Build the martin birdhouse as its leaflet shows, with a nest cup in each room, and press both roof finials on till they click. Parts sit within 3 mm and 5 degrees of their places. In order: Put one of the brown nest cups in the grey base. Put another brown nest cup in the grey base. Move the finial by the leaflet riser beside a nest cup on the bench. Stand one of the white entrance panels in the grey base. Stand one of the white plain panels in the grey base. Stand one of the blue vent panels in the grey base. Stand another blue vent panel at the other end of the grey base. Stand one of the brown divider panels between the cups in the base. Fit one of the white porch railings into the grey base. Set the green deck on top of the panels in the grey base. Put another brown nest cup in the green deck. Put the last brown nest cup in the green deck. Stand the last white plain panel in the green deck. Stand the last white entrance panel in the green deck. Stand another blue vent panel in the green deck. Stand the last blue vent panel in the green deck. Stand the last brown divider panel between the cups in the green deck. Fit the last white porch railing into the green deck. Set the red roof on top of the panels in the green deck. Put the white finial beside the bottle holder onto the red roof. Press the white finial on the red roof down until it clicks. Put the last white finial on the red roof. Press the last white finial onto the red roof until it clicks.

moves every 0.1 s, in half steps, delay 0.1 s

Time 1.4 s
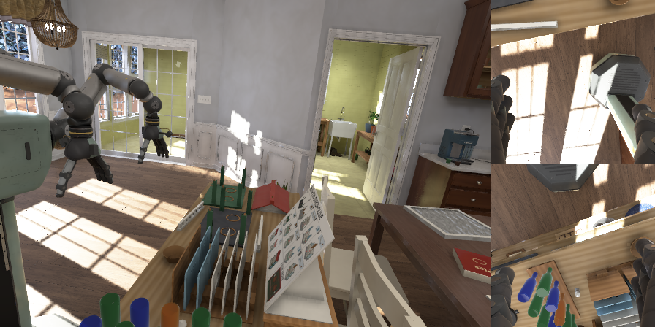C515 R383577444500600499537501593126t500425645i523574647m500574647r477574647e334493388 L401580547499600501464500407126t500576645i523426647m500426647r477426647e334496580

R497498499 L497498499
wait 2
L496500501497496499500
L495504504496494500500
L494508507493494498500
L495510508493492498500
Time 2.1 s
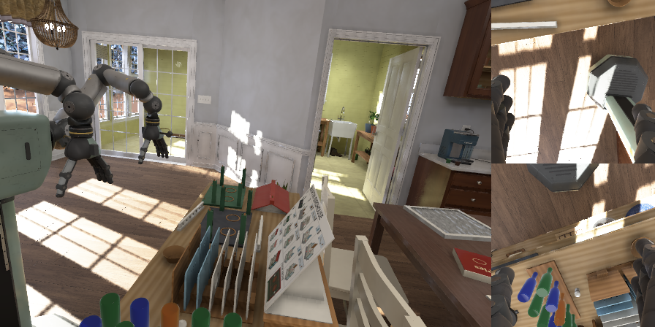C515 R383577444500600499536501593126t500425645i523574647m500574647r477574647e334493388 L401581548500600498467498406126t500576645i523426647m500426647r477426647e333499582

L495512508491490499500
L494514507489488500500
L493518505489486500500e494538530
L493522505487486500500e495544534
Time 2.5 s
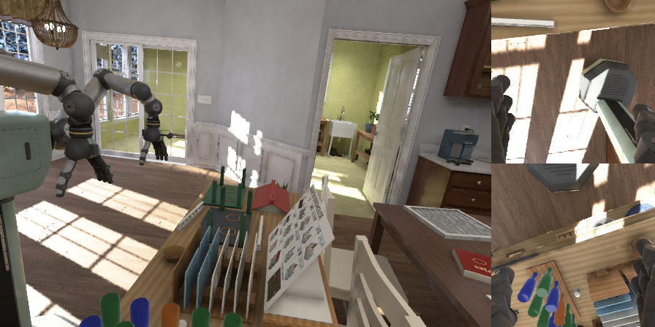C515 R383578444500600499536501593126t500425645i523574647m500574647r477574647e334493388 L400584550501600491475491404126t500576645i523426647m500426647r477426647e331505588

L494526502485486501500e495548534
L494528496483486500500e495552534
L494532489484486502500e500558534
L496534484482488502500e504562533
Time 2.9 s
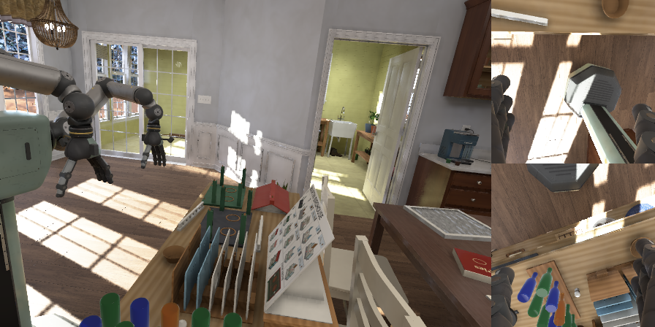C515 R383577444500600499536501593126t500425645i523574647m500574647r477574647e334493388 L400591550502598479485479403126t500576645i523426647m500426647r477426647e329517595

L499536479482490504500e510562528
L500538470482490504500e516566526
L500538464482490504500e519570523
L501538455481492507500e527574520
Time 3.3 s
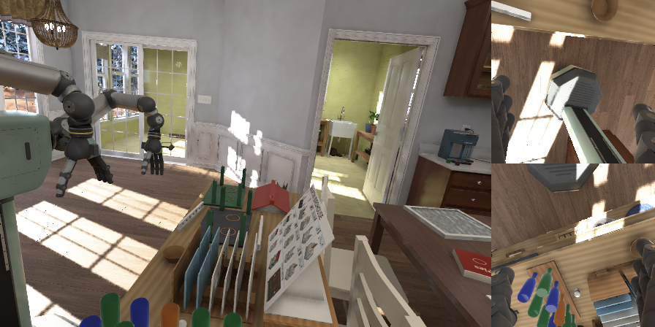C515 R383577444500600499536501593126t500425645i523574647m500574647r477574647e334493388 L400599545501594466494466406126t500576645i523426647m500426647r477426647e332531601

L502536448484496508500e535568515
L505532443486498507500e541564508
L504530437486500507500e546562502
L502526431488502507500e550556497
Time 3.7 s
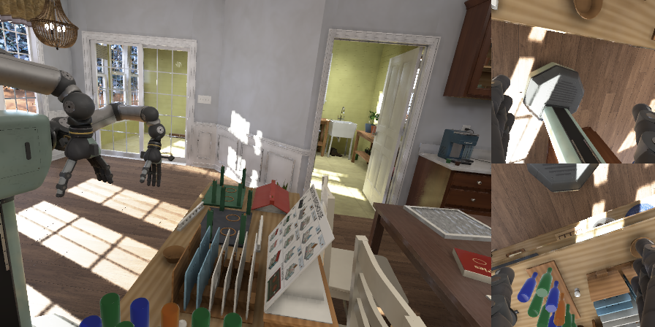C515 R383578444500600499536501593126t500425645i523574647m500574647r477574647e334493388 L401607533497589454500454411126t500576645i523426647m500426647r477426647e340545603

L501522427492504507500e559550493
L501518427494504507500e561542486
L501514427496506506500e563530481
L500510432500508504500e566520476
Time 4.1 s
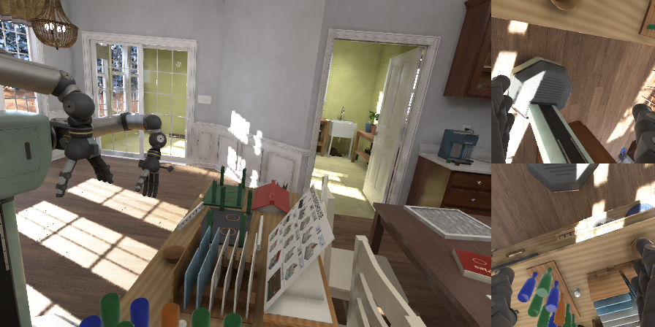C515 R383578444500600499536501593126t500425645i523574647m500574647r477574647e334493388 L402613517490585449500448414126t500576645i523426647m500426647r477426647e353554600

L499506434503508503500
L499504439506508500500e566508470
Re505500502 L499502445508508499500e562492467
L500500453512508498500e559482463
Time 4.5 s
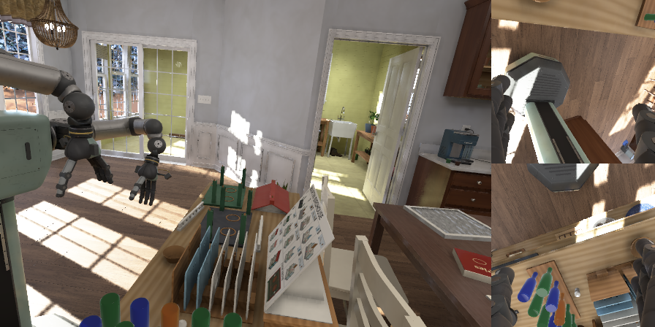C515 R383577444500600499536501593126t500425645i523574647m500574647r477574647e334493388 L402615504485586452495451413126t500576645i523426647m500426647r477426647e367556594

L501496457516506496500e560468459
L504494464517506494500e553462459
L506494475518504491500e544456458
L507494485520502491500e537452463
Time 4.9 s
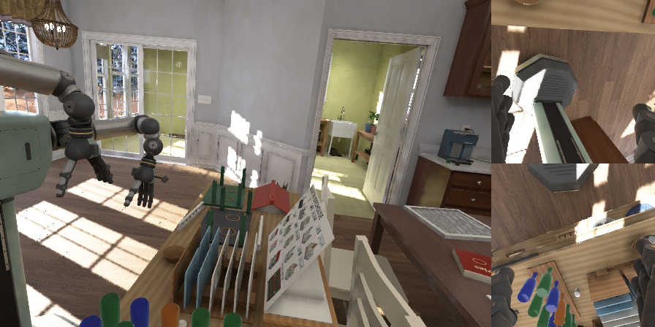C515 R383577444500600499536501593126t500425645i523574647m500574647r477574647e334493388 L403615496486591462490461409126t500576645i523426647m500426647r477426647e378548585

L511492494520500491500e531452463
L513490500520500491500e524450468
L517488505519498489500e516444469
L519486510520496486500e512442468
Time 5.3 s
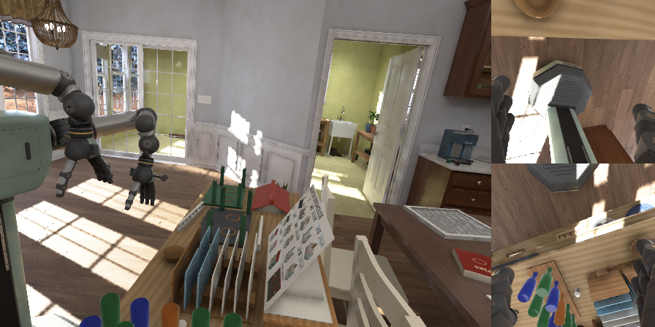C515 R383578444500600499536501593126t500425645i523574647m500574647r477574647e334493388 L406613495492597476488475404126t500576645i523426647m500426647r477426647e383537577

L518484515519496487500e506446470
L517482517519494487500e501446474
L518482519517494487500e499452475
L518480521517494487500e498456477
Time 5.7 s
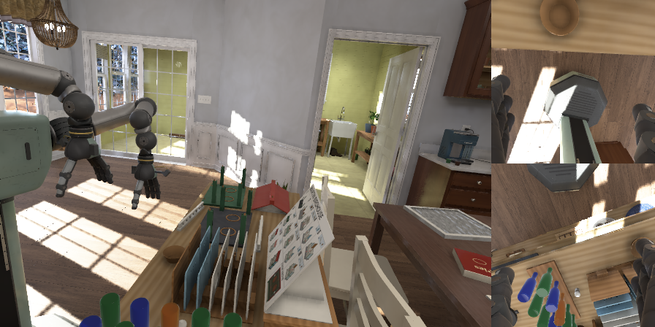C515 R383578444500600499536501593126t500425645i523574647m500574647r477574647e334493388 L411610499502599490490490401126t500576645i523426647m500426647r477426647e383526572

L518480521515494488500e495458481
L516480520513494489500e492462484
L511482519511494490500e493468486
L511484517509494490500e493472486
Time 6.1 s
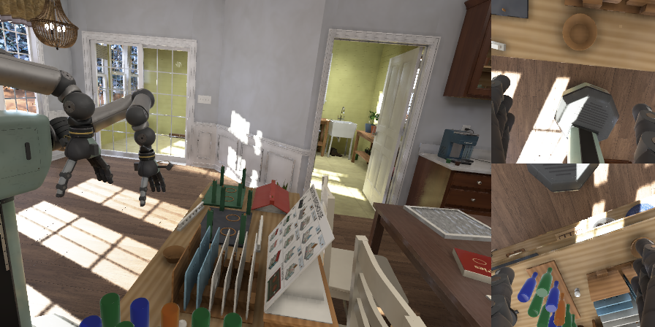C515 R383578444500600499536501593126t500425645i523574647m500574647r477574647e334493388 L415607504511599500494501400126t500576645i523426647m500426647r477426647e381517569

L507486512506496493500e494478489
L506488511504496494500e495484491
L503492508505498496500
L499496503
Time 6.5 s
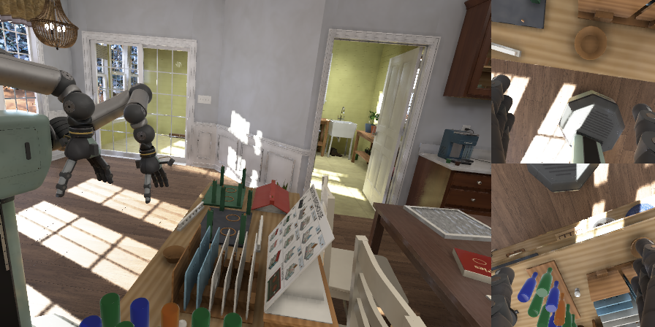C515 R383578444500600499536501593126t500425645i523574647m500574647r477574647e334493388 L418604507515599505497505400126t500576645i523426647m500426647r477426647e380514567

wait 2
L497498499
hold
L495496498
hold
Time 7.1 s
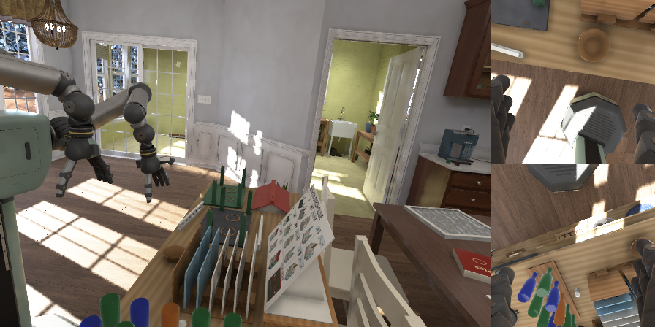C515 R383578444500600499536501593126t500425645i523574647m500574647r477574647e334493388 L418604507515599506497506400126t500576645i523426647m500426647r477426647e380513567

hold
L528500500499498498500t500499500i500501500m500501500r500501500
L561504503499496498500t500496500i500504500m500504500r500504500
L586508513501496497500t500492500i500508500m500508500r500508500
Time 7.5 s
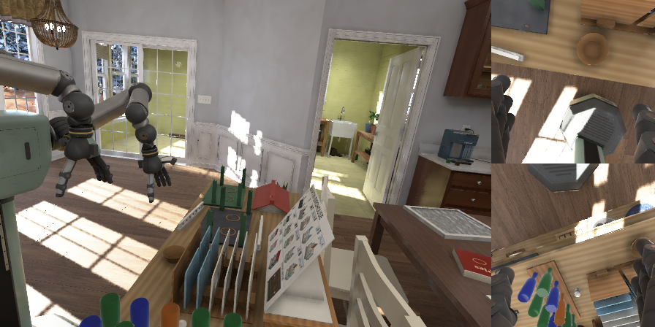C515 R383577444500600499536501593126t500425645i523574647m500574647r477574647e334493388 L424604507516599505498506400126t500574645i523428647m500428647r477428647e382514566

L603512524500494496500t500490500i500510500m500510500r500510500e523508477
L607514542500494496500t500493501i500501500m500501500r500501500
L602512556500494494500t500490502i500504501m500504501r500504501e521532499
L591512569500492494500t500502500i500502500m500502500r500502500e517540511
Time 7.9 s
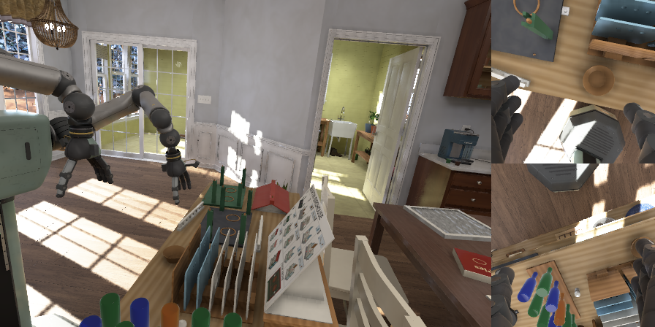C515 R383578444500600499536501593126t500425645i523574647m500574647r477574647e334493388 L447608516518598507503506400113t500565646i523434647m500434647r477434647e386518563

L582514583500492494500t500500499
L567514595500492494500t500500498i500503499m500503499r500503499e501540527
L552512602500492494500t500498500i500500499m500500499r500500499e495544534
L536510604500494494500t500487502i500506501m500506501r500506501e489546540
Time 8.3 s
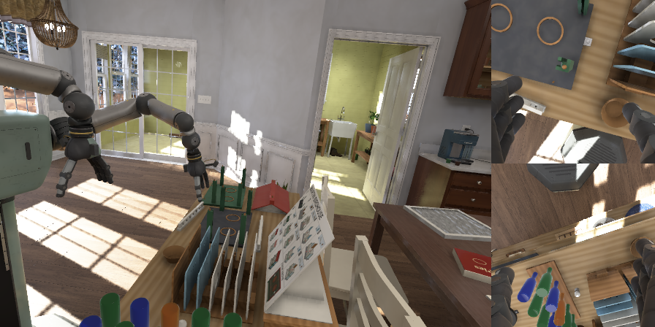C515 R383578444500600499536501593126t500425645i523574647m500574647r477574647e334493388 L462612536520598507509505401107t500564645i523439647m500439647r477439647e387526568

L525508602500494494500t500501500i500501500m500501500r500501500
L510506579t500498500i500502500m500502500r500502500
L502504552501498497500t500504498i500498499m500498499r500498499
L498500524
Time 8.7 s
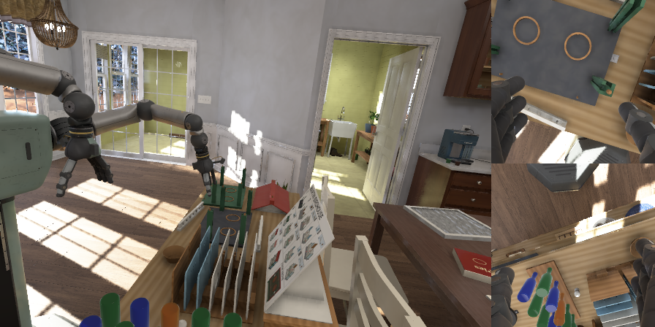C515 R383577445500600499536501593126t500425645i523574647m500574647r477574647e334493388 L466614554523597507512504401103t500561646i523441647m500441647r477441647e383533576

R497500497 L498496505
hold
hold
hold
B500503499
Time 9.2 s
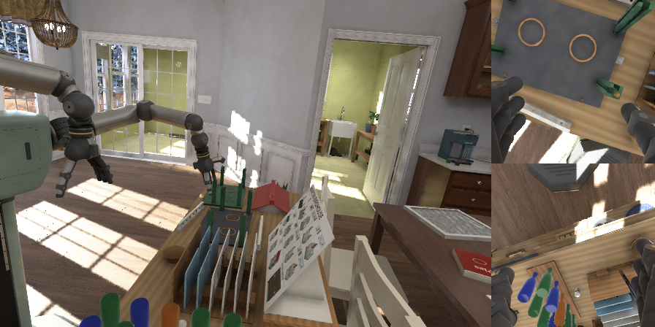C515 R383578444500600499536501593126t500425645i523574647m500574647r477574647e334493388 L466614555523597507512505401106t500563645i523439646m500439646r477439646e383533576

B499509496
B498515493
B497521491
B496527489
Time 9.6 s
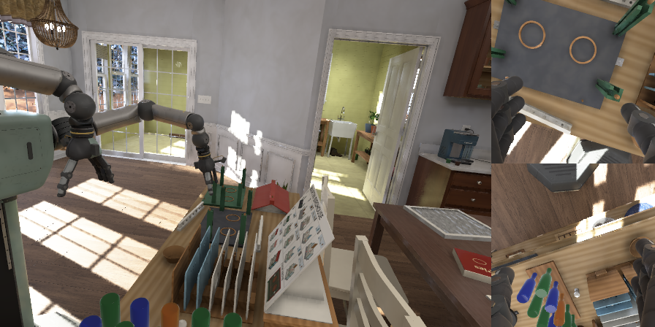C515 R384578447500600499538501593126t500425645i523574647m500574647r477574647e334493393 L469614556523597507511505401106t500563645i523439646m500439646r477439646e386533580

B495532486
B495537483
B495543481
B494547480
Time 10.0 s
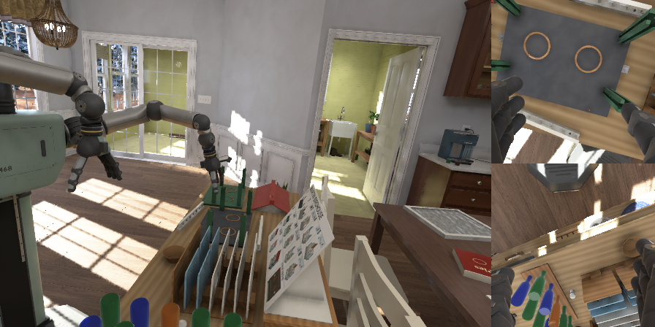C515 R386578457500600499542501591126t500425645i523574647m500574647r477574647e334493406 L476614562524597506506505400106t500563645i523439646m500439646r477439646e396533590

B493552478
B493555476
L496498501 B493557475
B493560473
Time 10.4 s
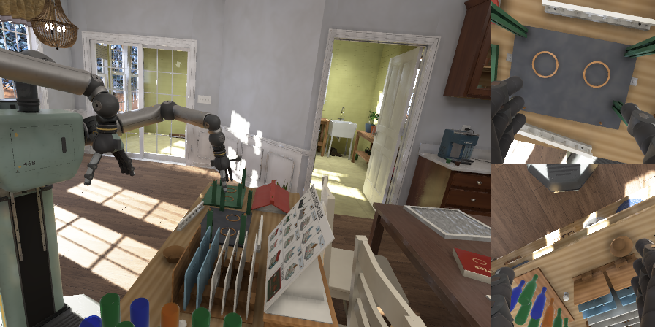C515 R391578473500600499548501588126t500425645i523574647m500574647r477574647e335493426 L488614572524597504499505400106t500563645i523439646m500439646r477439646e410533605

B493562473
B492564472
B492564472
B492565471
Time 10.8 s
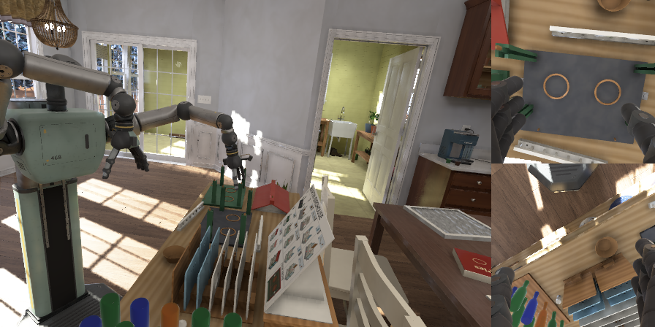C515 R398578490500600499555501583126t500425645i523574647m500574647r477574647e339493448 L503614580524597502491505401106t500563645i523439646m500439646r477439646e428533621

B492565471
B492564472
B493561474
B493559475
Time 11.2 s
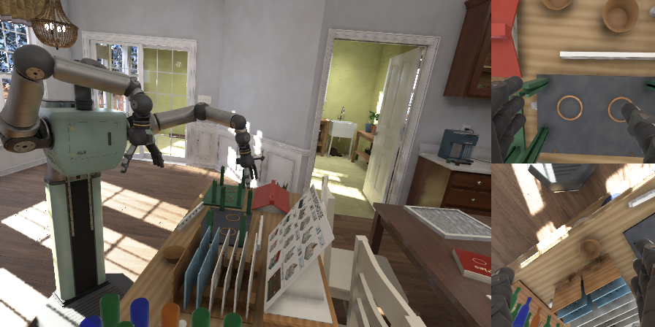C515 R407578508500600499562501578126t500425645i523574647m500574647r477574647e344493470 L519614589524597500482505402106t500563645i523439646m500439646r477439646e448533635

B493557475
B493554476
B494550478
B494545480
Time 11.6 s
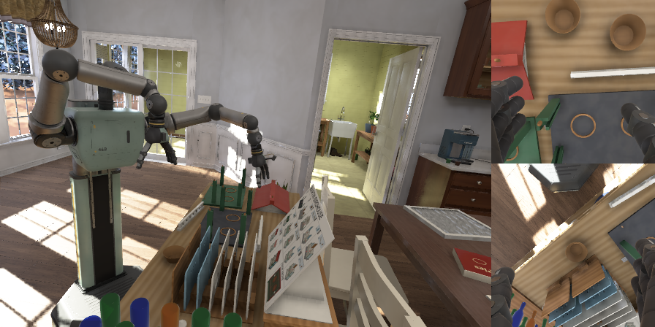C515 R416578522500600499568501573126t500425645i523574647m500574647r477574647e350493489 L534614594524597499475505403106t500563645i523439646m500439646r477439646e466533646

B494541482
B495535485
B496530487
B497524489
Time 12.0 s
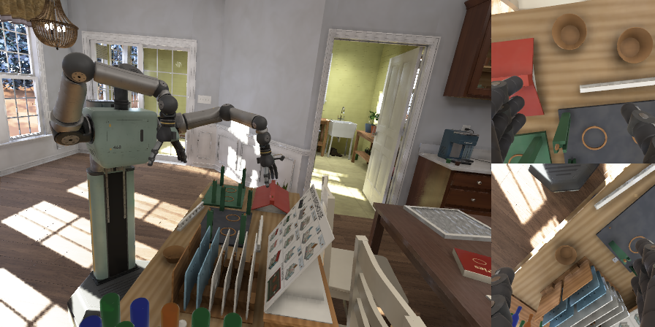C515 R423578532499600499572501570126t500425645i523574647m500574647r477574647e355493501 L544614598524597497470505405106t500563645i523439646m500439646r477439646e478533652

B498519491
B498513494
hold
hold
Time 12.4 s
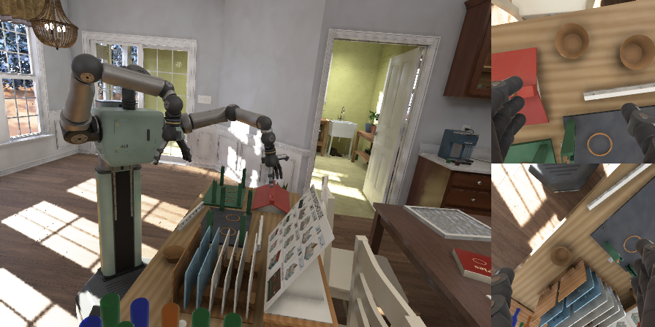C515 R426578535499600499573501568126t500425645i523574647m500574647r477574647e357493505 L549614599524597497468505405106t500563645i523439646m500439646r477439646e483533654

hold
hold
hold
hold
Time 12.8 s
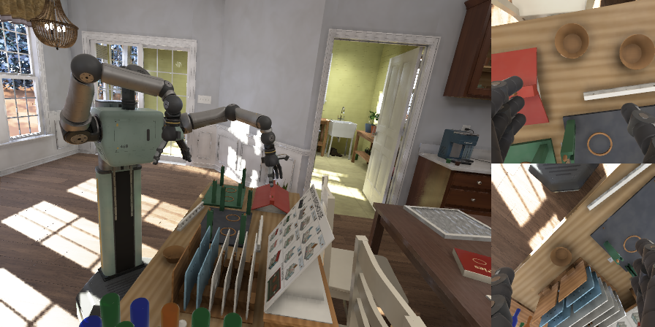C515 R426578535500600500573501568126t500425645i523574647m500574647r477574647e357493505 L548614599524597497468505405106t500563645i523439646m500439646r477439646e483533654

hold
hold
hold
L515516494499498498500e509514484
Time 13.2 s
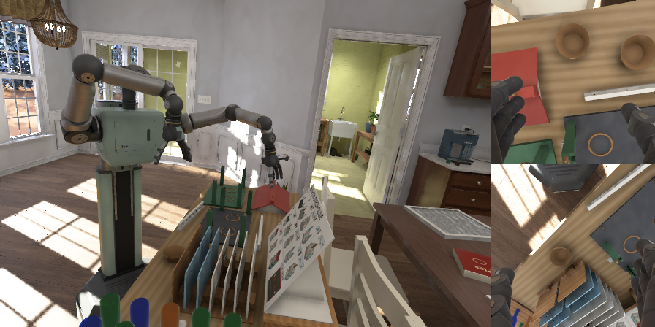C515 R426578535499600499573501568126t500425645i523574647m500574647r477574647e357493506 L549614599524597497468505405106t500563645i523439646m500439646r477439646e483533654

L535540491499494496500e517528470
L555564488496488495500e523542458
L567574484493484494500e524550449
L568584483493482492500e522554443
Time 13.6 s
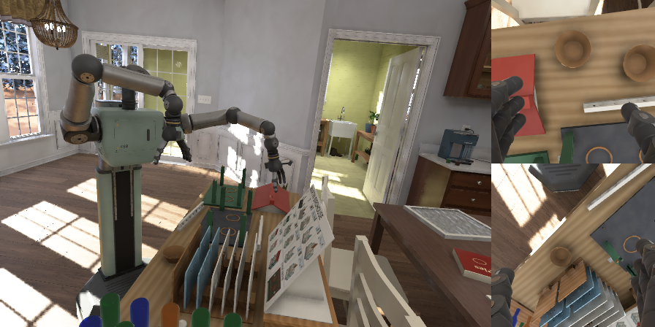C515 R426578535500600499573501568126t500425645i523574647m500574647r477574647e357493506 L558624597527596497474504403106t500563645i523439646m500439646r477439646e487541646

L565586485494482489500
L555584488495484491500
L543578489493488492500
L525564493495492493500
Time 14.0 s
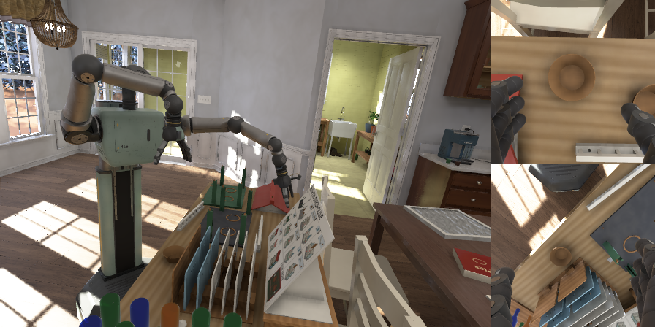C515 R426578535500600499573501568126t500425645i523574647m500574647r477574647e357493506 L572643595532595497487501401106t500563645i523439646m500439646r477439646e490552634

L510544498
L500520500
L496504500
hold
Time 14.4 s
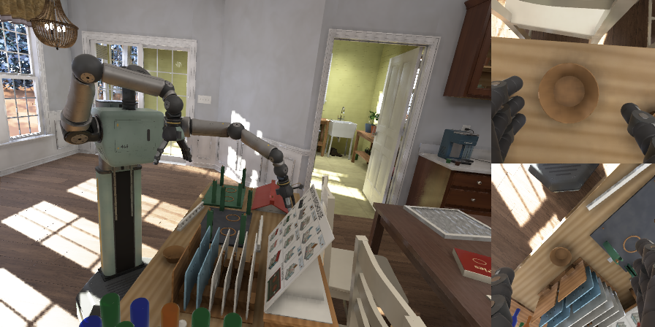C515 R426578535500600499573501568126t500425645i523574647m500574647r477574647e357493506 L575651594534594497489500401106t500563645i523439646m500439646r477439646e490556631

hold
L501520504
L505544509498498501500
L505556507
